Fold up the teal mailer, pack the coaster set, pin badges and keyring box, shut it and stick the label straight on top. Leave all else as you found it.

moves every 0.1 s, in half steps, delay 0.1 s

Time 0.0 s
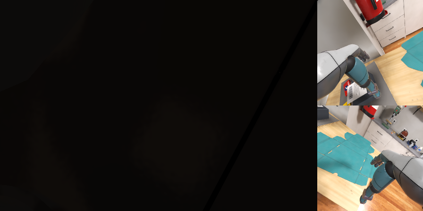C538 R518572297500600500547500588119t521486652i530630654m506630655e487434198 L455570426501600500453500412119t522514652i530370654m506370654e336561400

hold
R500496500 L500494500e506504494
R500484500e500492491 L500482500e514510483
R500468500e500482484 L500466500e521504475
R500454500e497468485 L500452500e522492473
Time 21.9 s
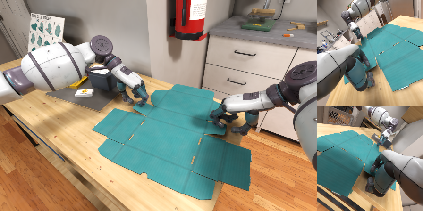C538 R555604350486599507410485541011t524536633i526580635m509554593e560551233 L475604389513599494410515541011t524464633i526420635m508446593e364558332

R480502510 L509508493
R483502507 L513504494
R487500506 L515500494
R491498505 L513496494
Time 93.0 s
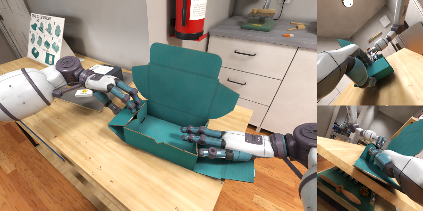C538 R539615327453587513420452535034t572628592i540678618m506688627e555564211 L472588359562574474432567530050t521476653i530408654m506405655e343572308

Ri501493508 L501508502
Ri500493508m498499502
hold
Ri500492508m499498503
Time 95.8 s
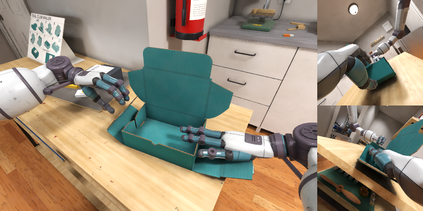C538 R539615327454588514419452535036t572628592i538678619m506691624e555564211 L462584363565570472436571528069t521486653i530397654m506398655e338570307

L499504502501500502500t500498500i500503500m500503500
L491508507502500506500t500494500i500507500m500506500
L482512509503500510500t500491500i500510500m500509500
L477520513506500513500t500489500i500511500m500511500
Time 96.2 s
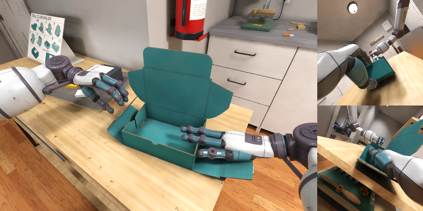C538 R539615327453587514420452535036t572628592i538678618m506691624e555564211 L461585363564572472434569529061t522483653i530402654m506402655e337570308

L477526513507500517500t500490500i500511500m500511500
L482530511507500517500t500490500i500511500m500511500
L490528507506500515500t500490500i500511500m500511500
L495524505503500512500t500490500i500511500m500511500
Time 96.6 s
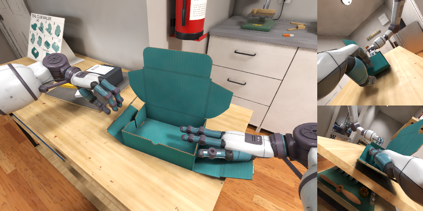C538 R539615327453587514420452535036t572628592i538678618m506691624e555564211 L456591365555580476427560532035t522471653i530416654m506416655e334567310

L497516505502500508500t500489500i500504500m500506500
Rm495494506 L499510504t500496500i500504500m500505500
Lt500496500i500503500
Rm495494506 Lt500497498m500502499
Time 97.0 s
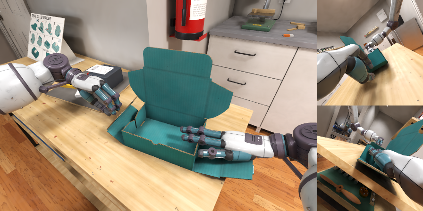C538 R539615327453587514420452535035t572628592i538678618m506689626e555564211 L455594366552583477424556533017t522461654i530424654m506425655e333566311

Lt500499500i499500500m500501500
Ri504494505 Lt499499500i499500500
L504508499
Ri503494505 L507520496t500499500i500501500e499504498
L516520491e503506497
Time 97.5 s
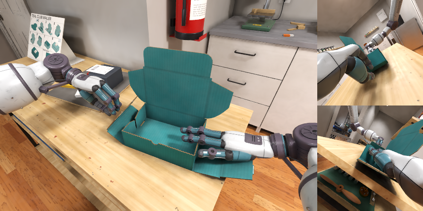C538 R539615327454588513419452535034t572628592i538676620m506688627e555564211 L455594366552583477424556533013t521459653i529425654m506426655e333566310

Ri503497504 L526506490499498498500e512508497
L534488488499498496500e516508498
Ri503497504m496496505 L535482486496500495500m500499500e516508499
Ri503495506 L539484485i501498501
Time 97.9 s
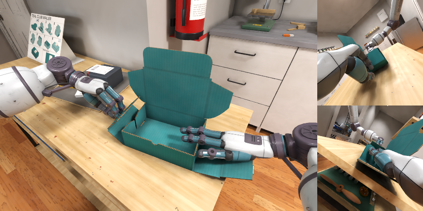C538 R539615327454588514419452534034t572628592i538677619m506688627e555564211 L459594364553582478425558532011t521459653i529428654m506428654e335567310

Rm496496505 L541486484499500496500i501497501m500497501
Ri502494507m496496505 L539488485499500496500m500497501
L535490486496500495500i500499500
L528492490
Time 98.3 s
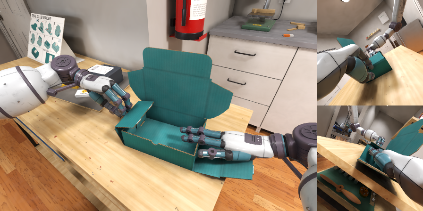C538 R539615327454588514419452534035t572628592i538677619m506690625e555564211 L467590360556580476427561532012t522458653i530426655m506426654e338569310

Rm496495505 L523496493499500496500
L518496497499500496500
Ri504496505m496495505 L515498496
L512500497m500501500
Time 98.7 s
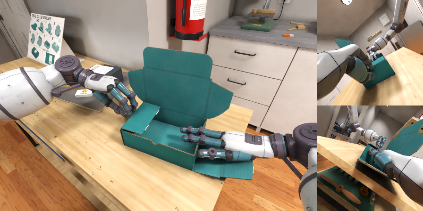C538 R539615327454587514419452535034t572628592i537676620m506689626e555564211 L472589358558578475429563531013t522458653i530426654m506425655e342571310

L512504497
Rm496496505 L512510497
L513514496i500495502m500498501
Rm496496504 L515518496i500493502m500496501
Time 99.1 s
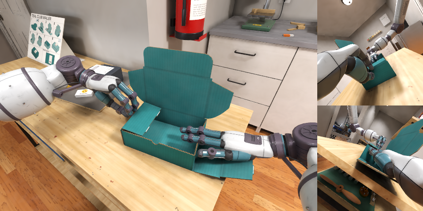C538 R539615327454588513420452535035t572628592i537678619m506689626e555564211 L473588358558577475429563531009t522458653i530430653m506428653e343571309

Ri504495506 L515520496i499494502m500497501
L512518497
Ri504495505m497497504 L510518497i500494502
Ri504495505m497498503
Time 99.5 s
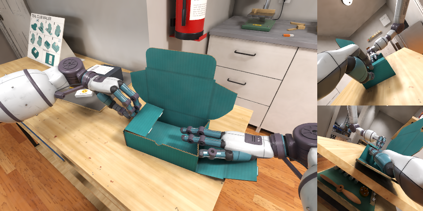C538 R539615327453588513420452535035t573628592i538679618m505687627e555564211 L474589357559577475429564530012t522458653i529427654m506426654e344572309

Ri503496505 L510518497
Ri502495506m497497504
Ri502494506m498496505
Ri502495506
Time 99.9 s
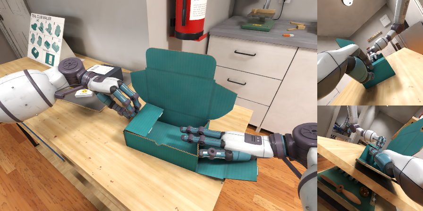C538 R539615327453587513419452535036t573628592i539679617m505690625e555564211 L474589357559577474430564530012t522458653i530427654m506425655e344572309

Ri502495505m498496505 L510512497t500497500i500498501m500503500
Ri502495505m498495505 L508500500t500496499i500501499m500501499
Ri502495505 L506492500501502502500t500494498i500503499m500502499
Ri502495505m497495506 L502486501
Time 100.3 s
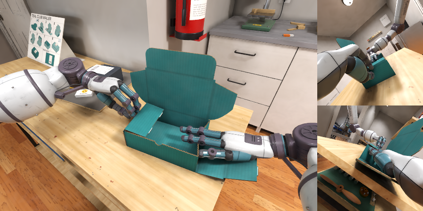C538 R539615327453587513420452535035t573628592i538677620m506691624e555564211 L475589357559577474429564530009t522456653i530428654m506427654e344572309

Rm497496505 L502484501t500496499i500502500m500501500
L504488501t500497500i500502500
Rt498500501 L510494499501500502500t500497500m500501500
Rm496495506 L515498496503500503500t500499500i500501500
